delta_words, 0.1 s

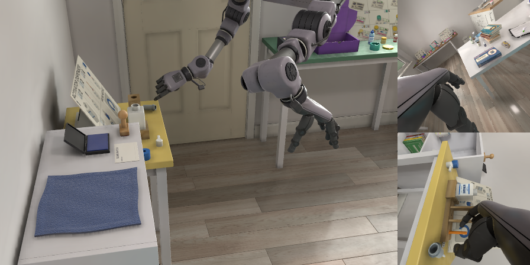R -180 820 1817, -74 63 24, -43 -18 -88, 22, tips 15 20 124, 23 72 126, 5 43 74, -11 40 66, -27 38 60. L 283 599 1013, -1 100 -2, -97 -2 -26, 96, tips 15 12 123, 26 -105 124, 5 -106 125, -16 -106 122, -40 -102 103. Base. Camera 1649, -1 48 88, 100 1 0

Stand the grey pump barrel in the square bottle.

R right 2 down 30 away 17 ccw 5 tipleft 3 open 1t500499500i500500500m500500500r500500500l500500499 L right 0 tipaway 0 B500500500
